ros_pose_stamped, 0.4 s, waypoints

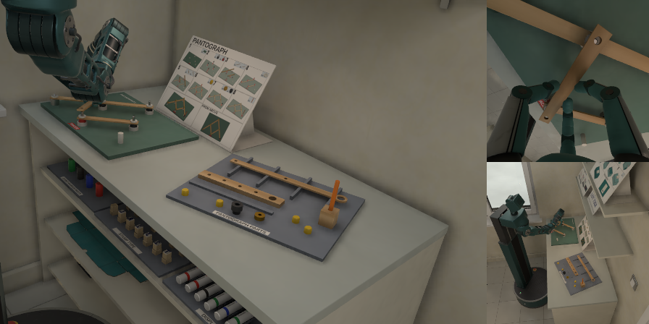R 179 535 852, 0 0 -100, 91 -42 0, 27, tips 0 -24 153, 18 10 152, -18 10 152. Base. Camera 163 -1002 1393, 31 85 -43, 95 -28 12
pose: {position: {x: 0.1791, y: 0.5353, z: 0.8522}, orientation: {x: -0.842, y: -0.540, z: 0.000, w: 0.001}}
gripper: {position: 0.0271}
thumb: {thumb_x: 0.0000, thumb_y: -0.0242, thumb_z: 0.1531}
index: {index_x: 0.0179, index_y: 0.0103, index_z: 0.1520}
middle: {middle_x: -0.0179, middle_y: 0.0103, middle_z: 0.1520}
base: {forward: 0.0000, left: 0.0000, turn_left: 0.000}

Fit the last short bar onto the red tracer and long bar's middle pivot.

pose: {position: {x: 0.1792, y: 0.5355, z: 0.8448}, orientation: {x: -0.837, y: -0.547, z: 0.000, w: 0.000}}
gripper: {position: 0.0125}
thumb: {thumb_x: 0.0000, thumb_y: -0.0179, thumb_z: 0.1505}
index: {index_x: 0.0137, index_y: 0.0078, index_z: 0.1502}
middle: {middle_x: -0.0142, middle_y: 0.0087, middle_z: 0.1504}
base: {forward: -0.0001, left: 0.0000, turn_left: 0.000}
